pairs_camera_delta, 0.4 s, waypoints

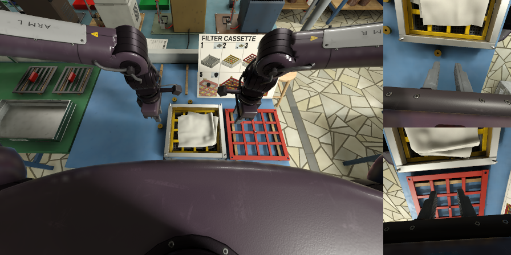R 178 -43 564, 0 42 91, 1 -91 42, 36. L -130 -48 561, 0 42 91, -1 91 -42, 26. Base. Camera 668, 0 -42 -91

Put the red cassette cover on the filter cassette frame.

R: position x=+100 y=+14 z=+27 rotation rx=+0.0 ry=+0.1 rz=-0.1 | L: position x=-63 y=-1 z=-2 rotation rx=+0.0 ry=+0.0 rz=+0.0 | base forward=+0 left=+0 turn_left=+0.0
